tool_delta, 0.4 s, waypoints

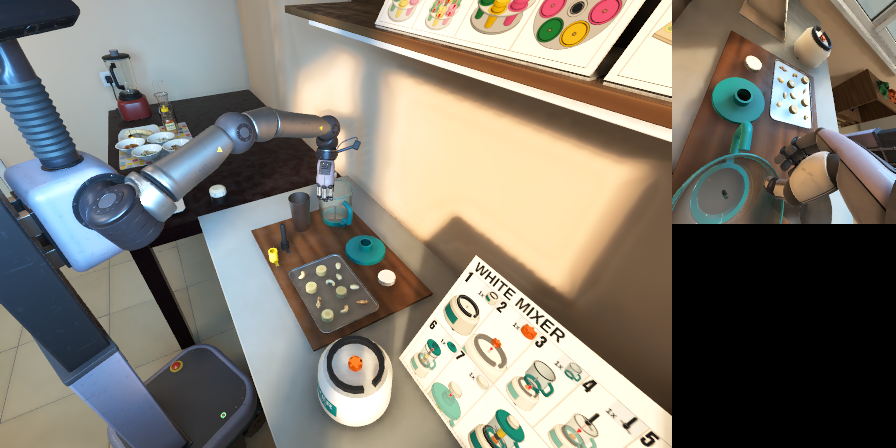R -20 576 877, 6 95 31, -19 32 -93, 18, tips 13 25 104, 17 55 105, 3 56 105, -10 55 102. Base. Camera 726, 0 62 78, 100 1 0

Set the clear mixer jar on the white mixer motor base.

R499517539499499498501t500499500i500500500m500499500r500500500 B500500500
